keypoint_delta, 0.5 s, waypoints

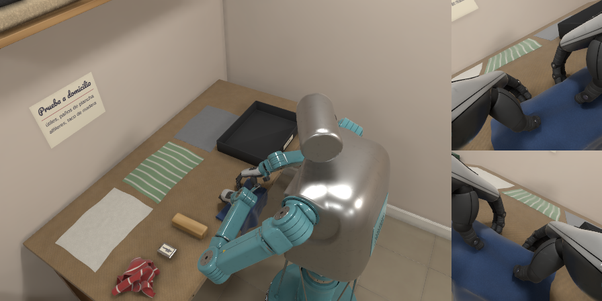R 24 1179 1009, -23 94 -26, -84 -5 55, 36, tips 16 22 124, 21 73 125, 4 74 125. L -31 1179 938, 14 95 28, 84 3 -55, 40, tips 15 -20 124, 21 -74 125, 4 -77 125. Base. Camera 2006, -4 68 74, 100 6 0

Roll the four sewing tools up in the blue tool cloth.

R500487500496499503504500497t500502500i500498500m500497500 L500488500493499505506499496t500495500i500504500m500504500 B500500500
